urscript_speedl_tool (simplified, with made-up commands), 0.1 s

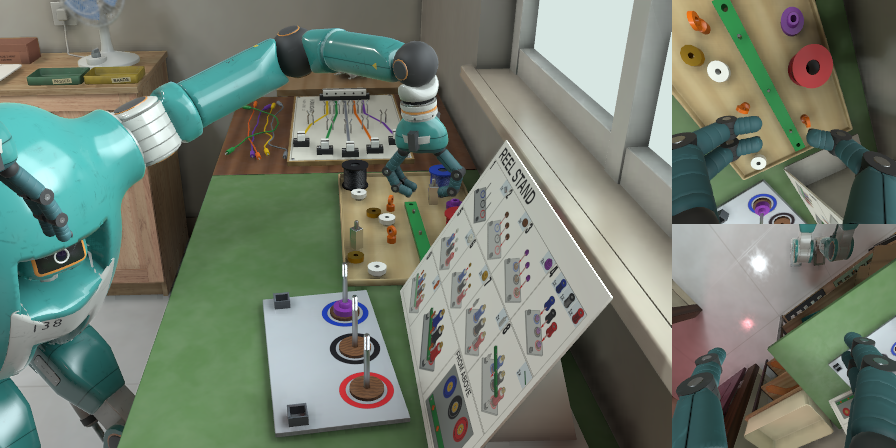R -353 348 617, 0 100 0, 54 0 84, 126, tips 0 -75 146, 12 74 147, -12 74 147. L 150 517 1108, 12 99 2, 88 -10 -46, 43, tips 0 31 129, 12 -29 131, -12 -29 130. Base. Camera 628, -1 46 89, 100 2 0

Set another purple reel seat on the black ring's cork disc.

right: speedl(in_tool([0.000, 0.000, 0.000, 0.00, 0.00, 0.00]), a=5)
right: rq_move(0)
right: set_thumb([0.000, 0.000, 0.000])
right: set_index([0.000, 0.000, 0.000])
right: set_middle([0.000, 0.000, 0.000])
left: speedl(in_tool([0.225, 0.004, 0.046, -0.13, 0.05, 0.52]), a=5)
left: rq_move(168)
left: set_thumb([0.000, 0.000, 0.000])
left: set_index([0.000, 0.000, 0.000])
left: set_middle([0.000, 0.000, 0.000])
set_base([0.000, 0.000, 0.00])
